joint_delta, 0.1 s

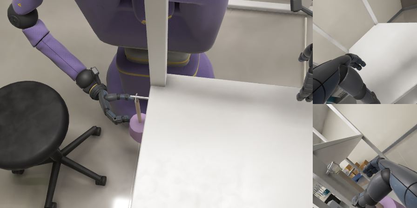R joints 26 38 -75 87 44 36 73, 391 -57 588, 3 100 -1, 100 -3 0, 62, tips 16 2 106, 26 79 106, 7 79 106. L joints 16 65 35 142 75 -103 36, 409 387 921, 0 0 -100, -100 0 0, 83, tips 17 11 104, 26 -92 107, 7 -92 107. Torso joints 171. Camera 812 115 1538, -43 -7 -90, -14 99 -2

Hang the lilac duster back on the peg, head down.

R503547494518492521528499t500499500i500500500m500500500
